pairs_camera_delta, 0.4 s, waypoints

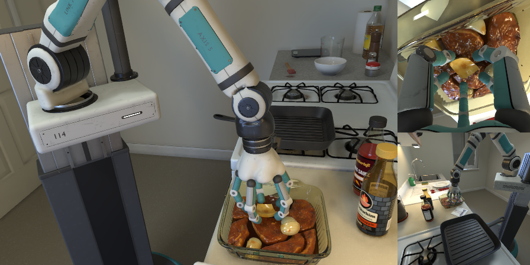R 148 169 718, 17 92 36, 3 36 -93, 59, tips 0 -37 147, 36 -12 146, 22 31 146, -22 30 147, -36 -12 146. Camera 1440, -10 -89 -45

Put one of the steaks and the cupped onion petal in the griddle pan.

position x=+1 y=+9 z=+5 rotation rx=-0.1 ry=+0.0 rz=-0.1 grip=-1 thumb thumb_x=+0 thumb_y=+0 thumb_z=+0 index index_x=+0 index_y=+0 index_z=+0 middle middle_x=+0 middle_y=+0 middle_z=+0 ring ring_x=+0 ring_y=+1 ring_z=+0 little little_x=+0 little_y=+0 little_z=+0
